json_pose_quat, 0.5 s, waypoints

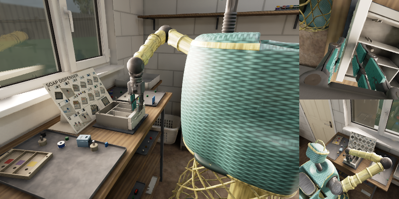R 461 23 1004, 0 0 -100, 98 20 0, 28. Base. Camera -56 735 1397, 48 -79 -37, -85 -52 -1
{"arm": {"position": [0.461, 0.023, 1.004], "rotation": [0.001, 0.631, 0.776, 0.001], "gripper": 0.028}, "base": [0.000, 0.000, 0.000]}

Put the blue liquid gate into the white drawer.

{"arm": {"position": [0.480, -0.068, 1.048]}}
